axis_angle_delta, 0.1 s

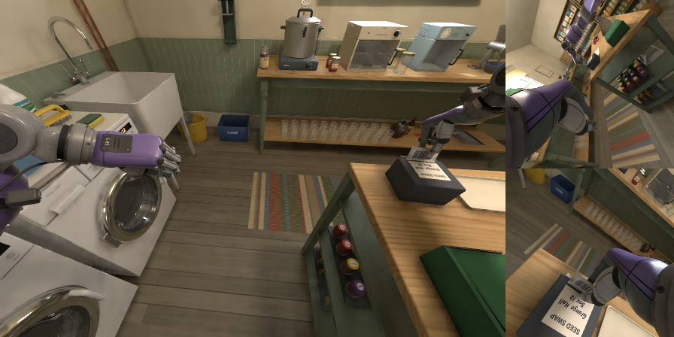R 550 -504 979, -32 3 -95, 94 -10 -32, 2, tips 15 32 125, 16 55 126, 6 44 75, -10 40 66. L 431 185 1020, 40 -18 -90, -10 97 -24, 0, tips 15 -36 125, 16 -57 126, 6 -44 74, -10 -40 66. Base. Head 0 46. Camera 172 0 1299, 70 0 -72, 0 -100 0

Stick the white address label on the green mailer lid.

right position: 0.2 0.0 -0.1; rotation: 0.35 0.94 0.01 1.4; gripper: 0.0; thumb: -0.1 0.5 0.0; index: 0.1 -0.4 -0.1; middle: 0.0 0.0 0.0; ring: 0.0 0.0 0.1
left position: 0.0 0.0 0.0; thumb: 0.0 0.0 0.0; index: 0.0 0.0 0.0; middle: 0.0 0.0 0.0; ring: 0.0 0.0 0.1
head: -0.1 0.0
